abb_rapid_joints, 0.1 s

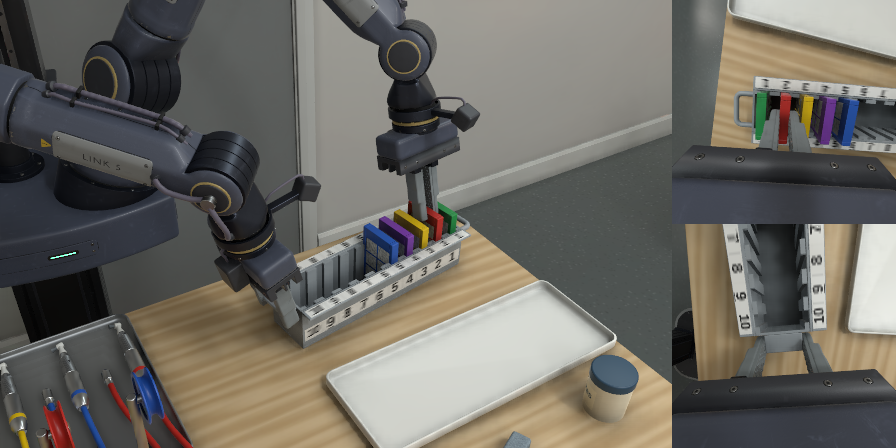R joints -43 81 19 45 -21 64 -50, 420 320 881, -9 24 -97, 94 33 0, 43. L joints 35 14 -21 101 3 37 -39, 333 560 920, 23 8 -97, 33 -94 0, 11. Torso joints 502. Camera 1086 173 1486, -77 26 -58, 32 95 0
T_ROB_R: MoveAbsJ [-43.0,80.7,19.1,45.4,-21.4,64.0,-50.1], vmax, fine, tool0;
T_ROB_R: g_MoveTo 43.5;
T_ROB_L: MoveAbsJ [35.0,14.5,-21.0,101.4,3.2,37.1,-39.0], vmax, fine, tool0;
T_ROB_L: g_MoveTo 10.6;
Set_torso [502.0];

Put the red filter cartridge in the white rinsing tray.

T_ROB_R: MoveAbsJ [-43.1,80.8,19.1,45.2,-21.4,64.3,-50.1], vmax, fine, tool0;
T_ROB_R: g_MoveTo 33.6;
T_ROB_L: MoveAbsJ [33.4,11.6,-21.5,99.9,1.2,41.5,-37.1], vmax, fine, tool0;
T_ROB_L: g_MoveTo 0.0;
